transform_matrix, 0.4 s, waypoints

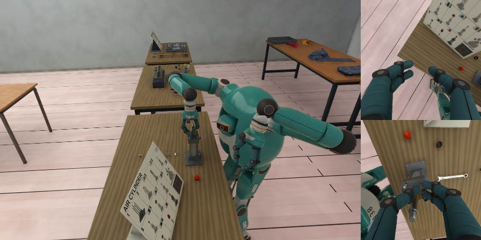R 351 -32 216, 1 -1 -100, 88 -47 1, 2, tips 0 -10 145, 12 10 146, -12 9 146. L 332 422 336, 42 8 -91, 16 -99 -2, 30, tips 0 24 146, 12 -23 147, -12 -23 147. Base. Camera 778 973 940, -30 -81 -51, -93 36 -3
right matrix: 0.471 0.882 0.006 0.351 0.882 -0.471 -0.011 -0.032 -0.006 0.011 -1.000 0.216; gripper: 0.002; thumb: 0.000 -0.010 0.145; index: 0.012 0.010 0.146; middle: -0.012 0.009 0.146
left matrix: 0.895 0.163 0.416 0.332 0.142 -0.986 0.083 0.422 0.424 -0.015 -0.906 0.336; gripper: 0.030; thumb: 0.000 0.024 0.146; index: 0.012 -0.023 0.147; middle: -0.012 -0.023 0.147
base: 0.000 0.000 0.000

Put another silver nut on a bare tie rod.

right matrix: 0.473 0.881 0.007 0.352 0.881 -0.473 -0.010 -0.030 -0.005 0.011 -1.000 0.210; gripper: 0.000; thumb: 0.000 -0.006 0.143; index: 0.012 0.006 0.144; middle: -0.012 0.006 0.145
left matrix: 0.894 0.163 0.418 0.332 0.141 -0.986 0.084 0.422 0.426 -0.016 -0.905 0.336; thumb: 0.000 0.025 0.146
